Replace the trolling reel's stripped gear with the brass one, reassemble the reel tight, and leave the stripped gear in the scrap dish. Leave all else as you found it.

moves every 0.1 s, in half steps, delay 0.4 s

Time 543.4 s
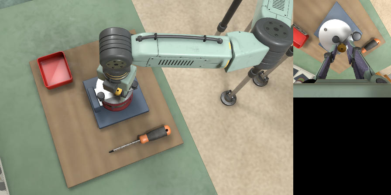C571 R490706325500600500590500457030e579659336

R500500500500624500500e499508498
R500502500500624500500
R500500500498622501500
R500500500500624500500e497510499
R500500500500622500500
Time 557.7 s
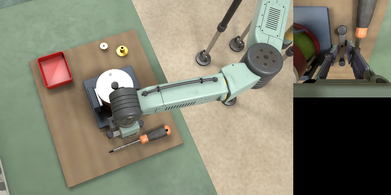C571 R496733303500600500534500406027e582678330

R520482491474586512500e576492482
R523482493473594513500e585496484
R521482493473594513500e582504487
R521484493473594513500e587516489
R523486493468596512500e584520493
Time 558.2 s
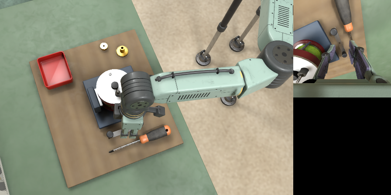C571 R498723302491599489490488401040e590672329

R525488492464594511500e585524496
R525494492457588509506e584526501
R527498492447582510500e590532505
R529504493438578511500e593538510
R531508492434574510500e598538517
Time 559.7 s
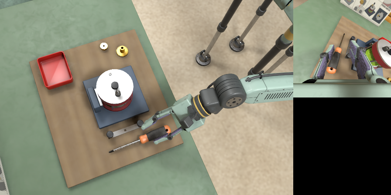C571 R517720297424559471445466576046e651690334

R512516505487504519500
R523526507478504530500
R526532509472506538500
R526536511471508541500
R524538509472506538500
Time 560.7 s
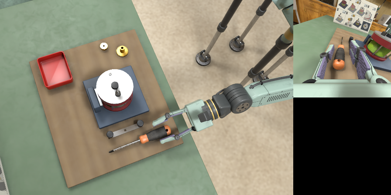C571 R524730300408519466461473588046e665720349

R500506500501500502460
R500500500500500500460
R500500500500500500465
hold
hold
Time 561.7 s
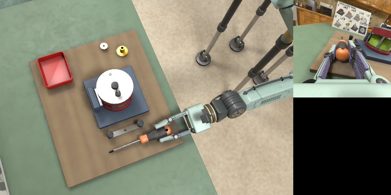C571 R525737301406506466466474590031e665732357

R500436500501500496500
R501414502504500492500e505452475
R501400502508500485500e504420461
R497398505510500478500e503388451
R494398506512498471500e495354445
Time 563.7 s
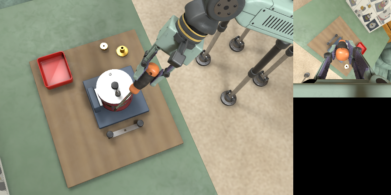C571 R508665321454585473414465537031e623649334

R473492540535444485500e424476530
R472502530531452484500
R468516512523468480500
R465526501514484479500
R468530493509494481500
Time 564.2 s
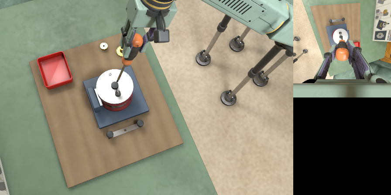C571 R500660336478596486406475476031e595645337

R475526493505498484500e450500526
R488514495e476494516
Re495496504
hold
R499500498
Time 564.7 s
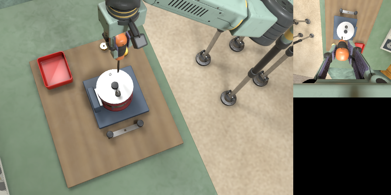C571 R492665338497600500411498455031e575645345

hold
R492504502
R483508507
R474514510
R470518512
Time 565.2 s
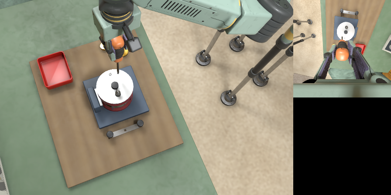C571 R491666338499600500411500454031e572644346

R479518507
R488516502500500500500
R497514499
R500514500
hold
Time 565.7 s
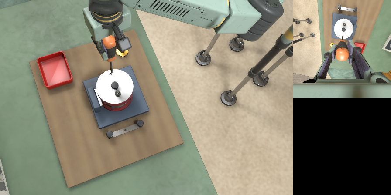C571 R486669339500600500411500454031e568646348

hold
hold
R498508501499454498500e503492503
R499508503499408498500e508490504
R503508501500386500500e508488500
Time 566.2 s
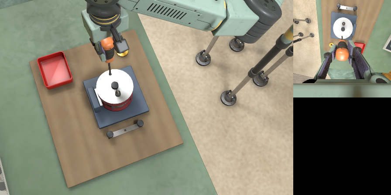C571 R485672340499600500411500454031e567648347

R501508502500386500500e511490501
R501508502500386500500e509488501
R497508505499384498500e506488506
R499508504500386500500e506488505
R498508501502384499500e506488505
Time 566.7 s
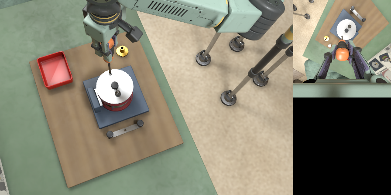C571 R485672340500600500454500411031e568645348

R498508501502382499500e504488505
R496508501502384499500e496502499
R495508504499386498500
R497508503500386500500
R494508502500386500500
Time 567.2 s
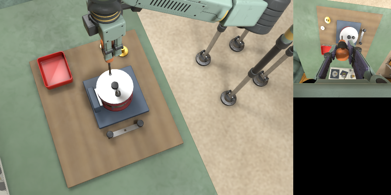C571 R485672341499600500544500410031e570642350

R493508498502384499500e496506499
R493508498502384499500e494502502
R493508498500384500500e501500502
R495508497500384500500e499506498
R495506497500390500500
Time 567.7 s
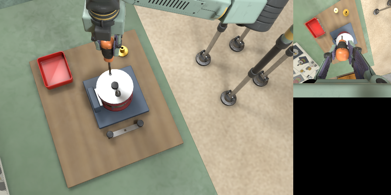C571 R485671342500600500600500501031e569641351

R499498496501430502500
R499490498501480502500
R502488499501544502500
R501494504498592501500e497506499
R504500505498614501500
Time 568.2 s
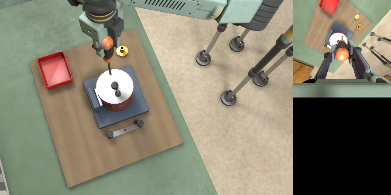C571 R483671341501600500554500584031e567641352

R504500501500616500500e498510492
R506500500500618500500
R504500501500616500500e498510492
R503500501499618498500
R502498499499616498500e495510497
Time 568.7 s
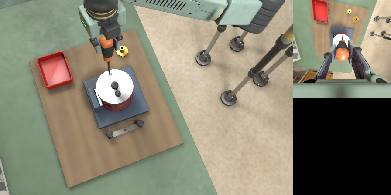C571 R484670342499600500593501538031e568642351

R503500497500620500500
R503500497500620500500e503502497
R503502495500618500500
R501498496500618500500e500504500
R501500496500622500500
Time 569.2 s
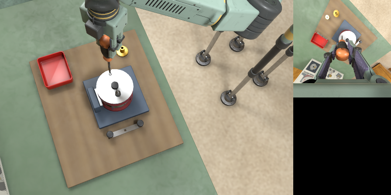C571 R485670342500600500578500437031e567645349

R498500494500620500500
R498500494500620500500e494508500
R499500496500618500500
R496498501498620501500e496502501
R494500500500620500500e497500505
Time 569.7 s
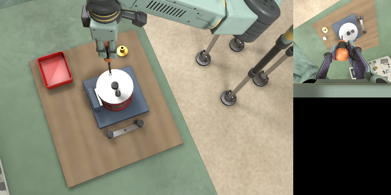C571 R485670340500600500480500402031e567647348

R495500497500618500500
R499498498501620502500e500500500
R497500499501620502500e498498501
R496500499500610500500
R496508501500570500500e499504498
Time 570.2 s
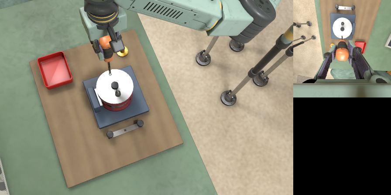C571 R484670340500600500404500471031e565649348

R498516501e506504494
R500512500500504500500
hold
hold
R501508497500452500500
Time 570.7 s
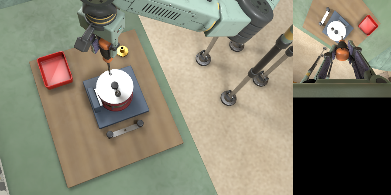C571 R484671340500600501416500554031e564650348

R503508497500402500500e511498494
R504508499500380500500e513492496
R504508499500380500500e511492494
R500508500499380498500e510494499
R501508502499378498500e508492500
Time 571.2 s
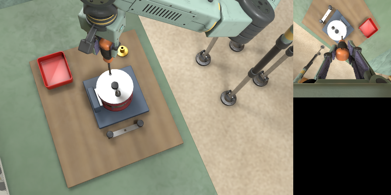C571 R484671340500600500406500534031e565650348

R503508503500378500500e510490497
R503508501500380500500e512490498
R501508504500378500500e509490501
R499508504499380498500e506490505
R497508505499380498500e504490505
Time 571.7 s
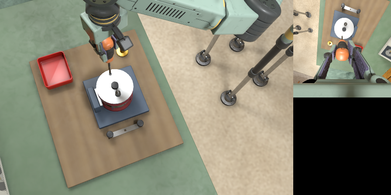C571 R485671340500600500425500434031e567647348

R498508501502376499500e506488505
R498508501502378499500e506486505
R497508505500380500500e504486505
R495508504499378498500e499498503
R497508503500382500500e497506497
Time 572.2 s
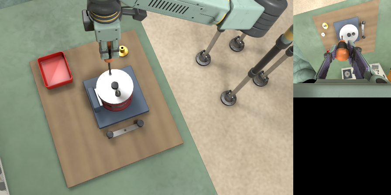C571 R485671341500600500513500401031e569644349

R494508500502378499500e497500503
R493508498502378499500e495502504
R494508500500378500500e496506499
R495508497500380500500e500502500
R497508497501382502500e503492501
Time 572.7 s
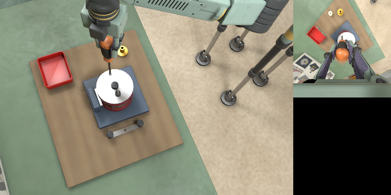C571 R485671342500600499597500476031e569641350

R497506497501386502500e505490503
R495498497500426500500
R497490499500478500500
R498490501500540500500
R503492503499590503500e503504495
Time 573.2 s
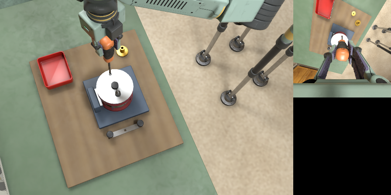C571 R484671341500600500567500574031e568641352

R504500501501614502500e503506491
R504500501500620500500
R505500503500620500500
R504500501500620500500e500512492
R506500498500620500500
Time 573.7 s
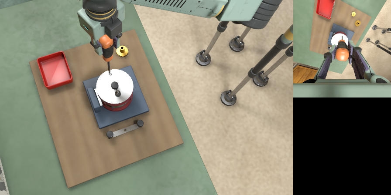C571 R484670342500600500581500558031e567640352

R504500499500616500500e498510494
R503500497500618500500
R503500495500618500500e497510497
R501500496500618500500
R503500497498618501500e499502496
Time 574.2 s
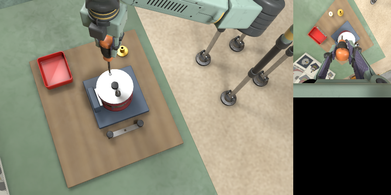C571 R485670342500600500589501454031e568644350

R502500499498618501500
R499498496500618500500e496504501
R499500496500620500500
R496500495500618500500e494506502
R496500495500618500500
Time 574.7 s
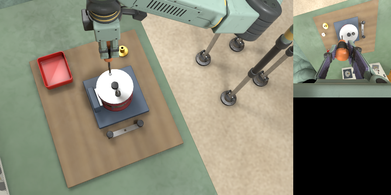C571 R485670341500600500502500400031e567646348

R496500499500618500500
R496500501498618501500e496504501
R497500503498620501500e499496503
R496498499500618500500e497498505
R494500502500612500500
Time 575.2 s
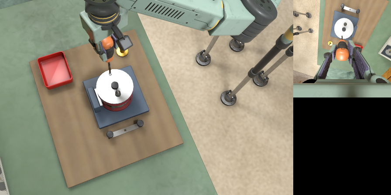C571 R485670339500600501413501451031e566648348

R496510501500570500500e501504497
R498516501500526500500
R500512500
hold
hold
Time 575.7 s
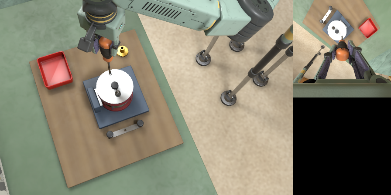C571 R484670340500600500413500550031e564649349

hold
R501508497500452500500
R501508497500404500500e510496497
R503506495502382499500e510492499
R504506499500378500500
R504506499500380500500
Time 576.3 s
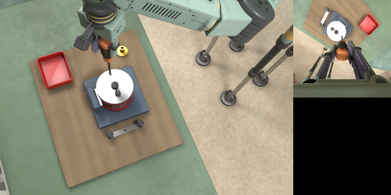C571 R484671340500600500416500554031e565649348

R504506501500378500500e510490497
R503506501500378500500
R503506501500378500500e511486501
R503506503500380500500
R501506504500376500500e507486502
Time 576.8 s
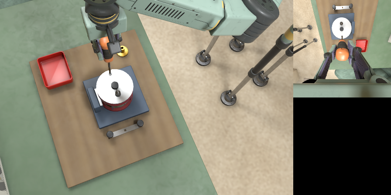C571 R485671340500600500408500460031e566648348

R498506501501380497500
R496506501501380497500e501486510
R497506505499380498500
R499506504500378500500e506484506
R497506503500378500500e501496502
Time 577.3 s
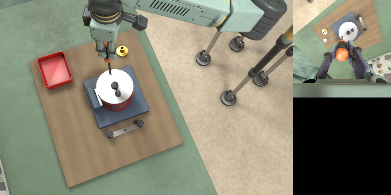C571 R486671341499600500492500400031e569644348

R496506499502380499500
R496506499502380499500
R494506502500378500500
R494506502500378500500e496504501
R494506500500380500500
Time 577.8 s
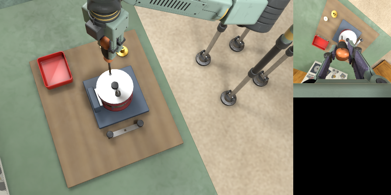C571 R485671342500600500585500447031e570641350

R496506495503376501500
R497504497501386502500e503488503
R495498497500428500500
R497490499500478500500
R502488499501542502500
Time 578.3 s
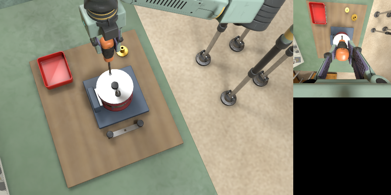C571 R484671342500600499592500539031e568641351

R505492503499590503500e502502493
R503498501500614500500e501508496
R503500501500620500500
R505500503500622500500e499512490
R506500500500620500500
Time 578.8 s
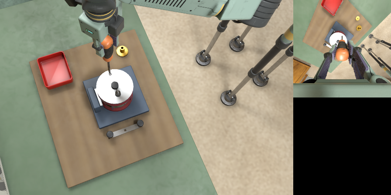C571 R484670341500600500561500579031e568640352

R504500499500616500500e496512493
R503500497500620500500
R503500497500620500500e496510495
R503500497500618500500
R501498496500616500500e497508499
